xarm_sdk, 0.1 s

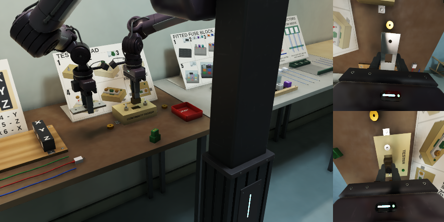R 481 0 106, 0 0 -100, 100 0 0, 16. L 447 219 117, 0 0 -100, -100 0 0, 41. Base. Camera -576 530 602, 75 -49 -44, -55 -84 -1
right.set_servo_cartesian([480.9, 0.0, 106.5, 180.0, 0.1, 90.0])
right.set_gripper_position(121)
left.set_servo_cartesian([446.5, 218.7, 116.5, 179.9, 0.0, -90.2])
left.set_gripper_position(317)
base.move(0.0, 0.0, 0.0)

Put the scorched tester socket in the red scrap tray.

right.set_servo_cartesian([470.0, -19.5, 129.6, 180.2, 0.2, 90.0])
right.set_gripper_position(56)
left.set_servo_cartesian([446.4, 219.0, 116.8, 180.0, 0.0, -90.2])
left.set_gripper_position(241)
base.move(0.0, 0.1, 0.0)
